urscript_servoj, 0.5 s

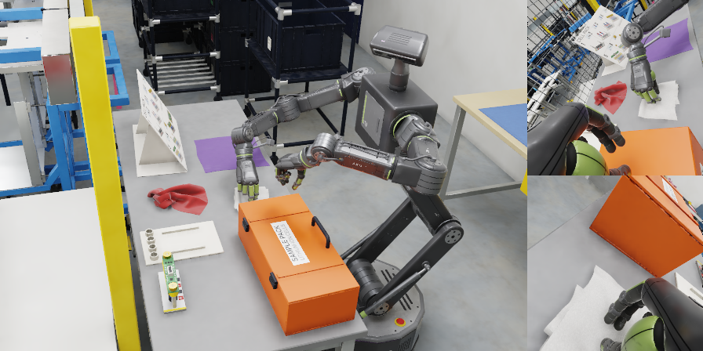R joints 65 16 -66 66 89 -68 -50, 540 5 18, 1 0 -100, 1 100 0, 15, tips 15 32 124, 24 62 125, 6 62 125, -10 40 66, -22 39 59. L joints 117 68 -106 101 119 -59 -27, 482 263 239, 5 -7 -100, -58 81 -9, 21, tips 15 -29 125, 23 -65 126, 6 -65 125, -10 -40 66, -22 -39 59. Torso joints 418. Base. Camera 965 1687 1257, -22 -80 -55, -97 25 3
servoj([1.1382, 0.2820, -1.1568, 1.1465, 1.5512, -1.1910, -0.8770]) # right
rq_move(214) # right
set_thumb([0.015, 0.032, 0.124]) # right
set_index([0.024, 0.062, 0.125]) # right
set_middle([0.006, 0.062, 0.125]) # right
set_ring([-0.010, 0.040, 0.066]) # right
set_little([-0.022, 0.039, 0.059]) # right
servoj([2.0470, 1.1832, -1.8517, 1.7541, 2.0790, -1.0257, -0.4652]) # left
rq_move(198) # left
set_thumb([0.015, -0.029, 0.125]) # left
set_index([0.023, -0.065, 0.126]) # left
set_middle([0.006, -0.065, 0.125]) # left
set_ring([-0.010, -0.040, 0.066]) # left
set_little([-0.022, -0.039, 0.059]) # left
set_torso([0.418])
set_base([0.000, 0.000, 0.0000])

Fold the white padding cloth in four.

servoj([1.1309, 0.3131, -1.1464, 1.1653, 1.5590, -1.2012, -0.8910]) # right
set_thumb([0.015, 0.032, 0.125]) # right
set_little([-0.021, 0.039, 0.060]) # right
set_thumb([0.015, -0.028, 0.125]) # left
set_little([-0.021, -0.039, 0.060]) # left
set_base([0.000, 0.000, -0.0001])
